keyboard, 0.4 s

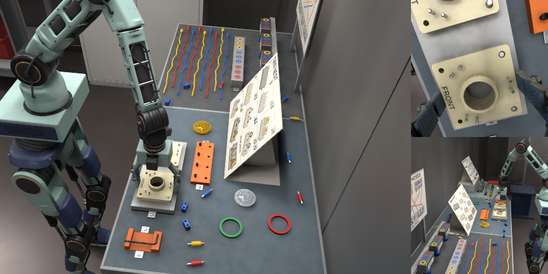R -114 952 746, -1 100 0, 99 1 -10, 109. Base. Camera 1001, 3 70 71, 100 -4 0

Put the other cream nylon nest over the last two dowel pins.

> f8 x16
